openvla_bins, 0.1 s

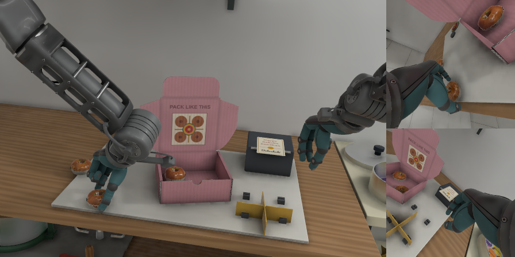R 254 68 846, -12 88 46, -16 -48 86, 16, tips 15 31 124, 24 62 125, 6 62 125, -10 40 66. L -203 147 852, -42 88 23, 32 38 -87, 44, tips 15 -6 124, 15 -87 125, 6 -43 74, -10 -40 66. Base. Camera 497, 5 -92 -38

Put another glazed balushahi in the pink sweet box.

128 128 128 128 128 128 42 128 128 128 128 128 128 128 128 128 128 128 128 128 130 129 128 128 128 118 128 128 128 128 128 128 128 128 128 128 128 128 128 128 128
